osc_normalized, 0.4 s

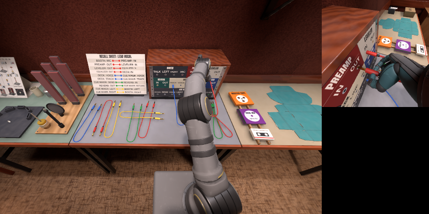R 678 -92 219, 60 26 -75, -5 -93 -36, 2, tips 16 28 90, 16 47 91, 5 37 53. Base. Head 0 49. Camera 18 159 711, 66 0 -75, 0 -100 0

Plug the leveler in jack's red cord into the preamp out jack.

[0.086, -0.004, -0.001, 0.000, 0.000, 0.000, 1.00, 0.000, 0.000, 0.000, 0.000, 0.000, 0.000, 0.000, 0.000, -0.008, 0.000, 0.000, 0.000, 0.000, 0.000]
